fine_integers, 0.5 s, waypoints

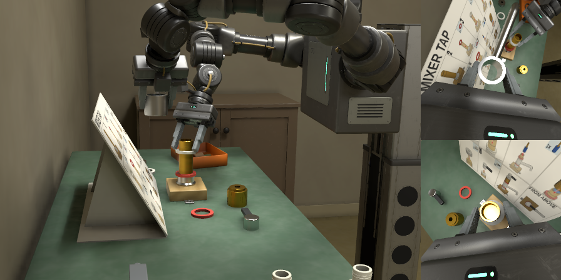R 521 111 956, 32 53 -79, 85 -52 0, 53. L 597 315 1105, 10 -61 -79, -99 -16 0, 51. Base. Camera 591 1472 1281, -10 -97 -22, -100 10 1
52129,11118,95638,-23549,-13227,-8097,5281,59709,31494,110544,20020,-17065,6916,5066,0,0,0

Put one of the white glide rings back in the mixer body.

52052,11065,89864,-23542,-13215,-8118,4281,59720,31479,110599,19992,-17040,6915,4092,0,0,3
